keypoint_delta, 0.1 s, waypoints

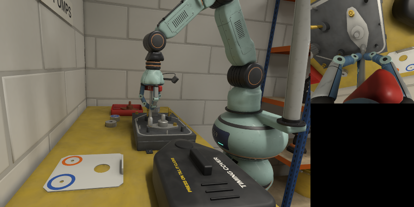R -8 159 698, 0 100 1, -62 1 -79, 5, tips 0 -9 145, 9 6 144, -12 1 144. Base. Camera 1161, 1 21 98, 100 -5 0

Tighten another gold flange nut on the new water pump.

R499504500515501474487501518t502508496i475491483m526502485 B500500500
